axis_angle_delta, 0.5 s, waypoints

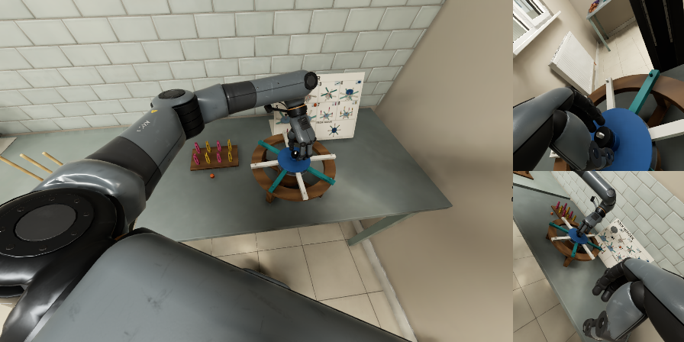R 422 -419 1151, 1 0 -100, 62 79 1, 38, tips 17 20 124, 26 74 124, 6 74 124, -13 40 67. L 576 36 959, 1 1 -100, 65 76 1, 35, tips 17 -19 123, 26 -72 125, 6 -71 124, -13 -41 61. Base. Camera 119 25 1444, 55 20 -81, 35 -94 0

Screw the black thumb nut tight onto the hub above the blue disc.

right position: -0.1 0.0 0.0; rotation: -0.94 -0.33 0.03 0.1; gripper: 3.8; thumb: 0.0 -0.1 0.0; index: 0.0 0.0 0.0; middle: 0.0 0.0 0.0; ring: 0.0 0.0 0.0
left position: -0.2 0.1 0.0; rotation: -0.01 0.00 1.00 57.5; gripper: 3.6; thumb: -0.1 -0.1 0.1; index: 0.0 -0.1 0.0; middle: 0.0 -0.2 0.0; ring: 0.0 0.1 0.5
base: 0.0 0.0 0.0
